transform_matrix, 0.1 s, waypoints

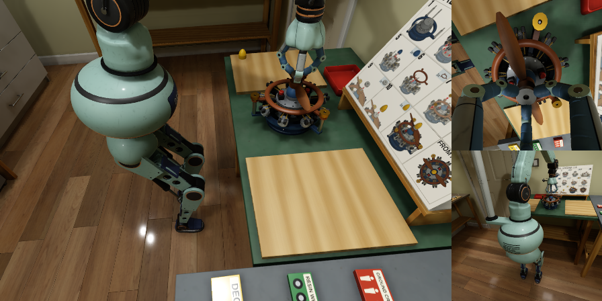R 428 -161 954, 0 0 -100, 67 -74 0, 26, tips 0 -22 132, 18 10 132, -18 10 131. Base. Camera 204 -758 1342, 2 67 -74, 100 -8 -4
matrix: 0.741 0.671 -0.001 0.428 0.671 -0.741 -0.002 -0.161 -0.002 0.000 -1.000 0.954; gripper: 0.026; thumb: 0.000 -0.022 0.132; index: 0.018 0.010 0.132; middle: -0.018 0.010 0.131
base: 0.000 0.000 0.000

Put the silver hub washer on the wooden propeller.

matrix: 0.741 0.671 -0.001 0.428 0.671 -0.741 -0.001 -0.161 -0.002 0.000 -1.000 0.952; gripper: 0.011; thumb: 0.000 -0.016 0.129; index: 0.010 0.005 0.127; middle: -0.008 0.005 0.126
